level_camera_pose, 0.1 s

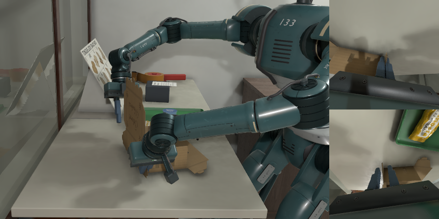R -120 395 1157, 10 91 -39, 90 8 43, 21. L -37 441 890, -22 76 61, -94 0 -34, 1. Base. Camera 471, 1 29 96, 100 -4 0
R470599539510591461590508543021 L491610473478576561406500466001 B500500500

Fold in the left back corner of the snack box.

R467601539514590460594500534021 L491610473478577560406500466000
